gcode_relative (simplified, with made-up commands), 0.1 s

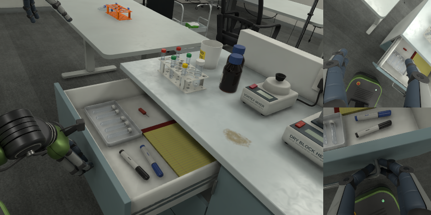R 400 -213 63, 51 -19 -84, -34 -94 0, 8, tips 0 -14 146, 12 12 147, -12 10 147. L 544 211 319, 45 1 -89, 38 -91 18, 126, tips 0 75 145, 12 -74 147, -12 -74 147. Camera 159 -677 590, 62 56 -55, 71 -70 10

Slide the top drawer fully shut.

T1 G91 G1 X16.9 Y-3.5 Z0.4 A-0.3 B-0.4 C0.0 S0.0
T1 M100 (thumb) 0.0 1.6 -0.1
T1 M100 (index) 0.0 3.2 0.0
T2 G91 G1 X-0.3 Y0.3 Z0.1
